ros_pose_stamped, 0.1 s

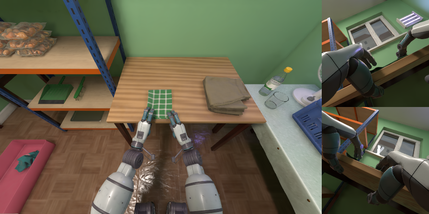R 567 -63 740, 88 34 -34, 32 12 94, 77, tips 21 10 153, 30 108 155, 6 107 155. L 573 63 770, 91 -23 -34, -33 8 -94, 75, tips 22 -10 153, 30 -106 154, 5 -106 155. Base. Head 0 54. Camera 208 0 1382, 58 0 -81, 0 -100 0
right_pose: {position: {x: 0.5673, y: -0.0626, z: 0.7397}, orientation: {x: 0.461, y: 0.675, z: 0.476, w: 0.323}}
right_gripper: {position: 0.0773}
right_thumb: {thumb_x: 0.0211, thumb_y: 0.0100, thumb_z: 0.1528}
right_index: {index_x: 0.0297, index_y: 0.1079, index_z: 0.1550}
right_middle: {middle_x: 0.0062, middle_y: 0.1075, middle_z: 0.1546}
left_pose: {position: {x: 0.5730, y: 0.0627, z: 0.7702}, orientation: {x: -0.503, y: 0.647, z: -0.453, w: 0.352}}
left_gripper: {position: 0.0754}
left_thumb: {thumb_x: 0.0215, thumb_y: -0.0099, thumb_z: 0.1528}
left_index: {index_x: 0.0297, index_y: -0.1058, index_z: 0.1545}
left_middle: {middle_x: 0.0055, middle_y: -0.1055, middle_z: 0.1546}
base: {forward: 0.0000, left: 0.0000, turn_left: 0.000}
head: {pan: 0.001, tilt: 0.948}

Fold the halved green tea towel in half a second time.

right_pose: {position: {x: 0.5672, y: -0.0626, z: 0.7406}, orientation: {x: 0.462, y: 0.677, z: 0.474, w: 0.323}}
right_gripper: {position: 0.0609}
right_thumb: {thumb_x: 0.0205, thumb_y: 0.0094, thumb_z: 0.1530}
right_index: {index_x: 0.0297, index_y: 0.1016, index_z: 0.1549}
right_middle: {middle_x: 0.0066, middle_y: 0.1033, middle_z: 0.1544}
left_pose: {position: {x: 0.5733, y: 0.0627, z: 0.7702}, orientation: {x: -0.503, y: 0.647, z: -0.453, w: 0.352}}
left_gripper: {position: 0.0752}
left_thumb: {thumb_x: 0.0217, thumb_y: -0.0101, thumb_z: 0.1529}
left_middle: {middle_x: 0.0052, middle_y: -0.1059, middle_z: 0.1551}
base: {forward: 0.0002, left: 0.0000, turn_left: 0.000}
